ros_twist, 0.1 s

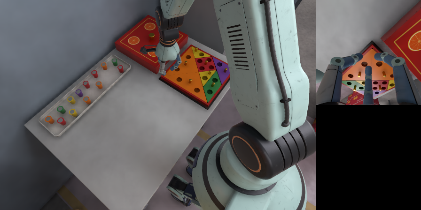R 380 -200 873, 0 1 -100, 24 -97 -1, 33, tips 0 -25 147, 22 13 147, -21 13 147. Base. Camera 84 231 1514, 30 -37 -88, -79 -61 -1

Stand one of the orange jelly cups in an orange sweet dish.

twist: {linear: {x: 0.177, y: 0.166, z: 0.001}, angular: {x: 0.00, y: 0.00, z: 0.00}}
gripper: {position: 0.033}
thumb: {thumb_x: 0.000, thumb_y: 0.000, thumb_z: 0.000}
index: {index_x: 0.000, index_y: 0.000, index_z: 0.000}
middle: {middle_x: 0.000, middle_y: 0.000, middle_z: 0.000}
cmd_vel: {linear: {x: 0.000, y: 0.000}, angular: {z: 0.00}}
